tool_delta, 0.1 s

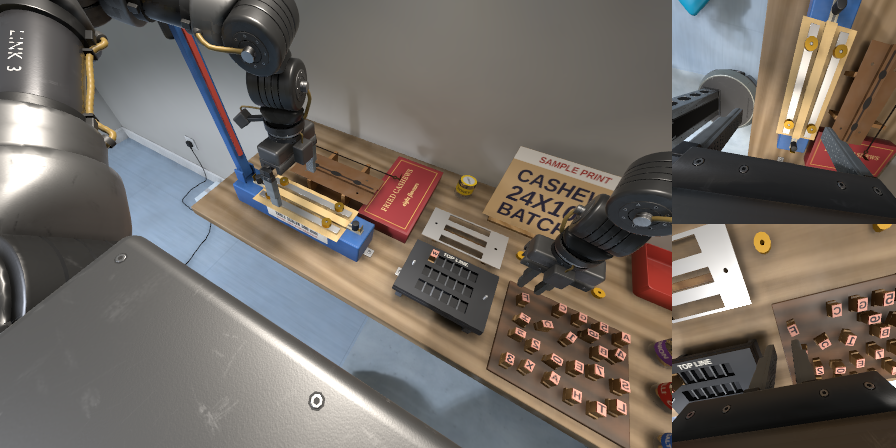R 408 536 247, 0 100 0, 85 0 -53, 22. L -88 412 422, 0 100 0, 53 0 85, 110. Base. Camera 621, 0 80 60, 100 0 0

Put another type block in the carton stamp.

R507551511500500500500 L500500500 B500500500
